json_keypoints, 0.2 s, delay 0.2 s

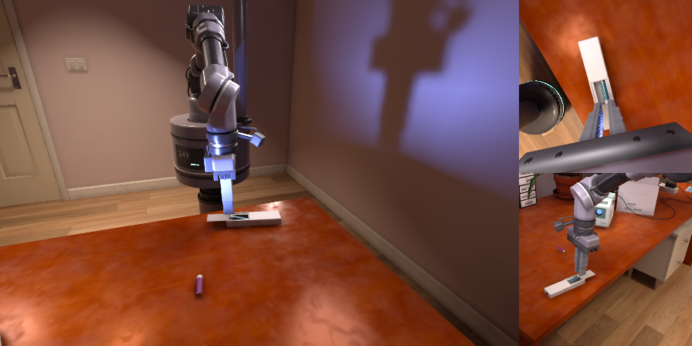R 472 379 799, -3 4 -100, 86 51 0, 12. Camera 963 692 1126, -84 -39 -38, -43 90 1
{"arm": {"points": [475.7, 374.8, 919.0, 458.6, 370.9, 799.2, 486.4, 387.3, 799.0]}}

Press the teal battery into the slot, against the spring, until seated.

{"arm": {"points": [508.2, 317.4, 901.2, 462.8, 362.3, 798.3, 490.5, 378.8, 798.3]}}
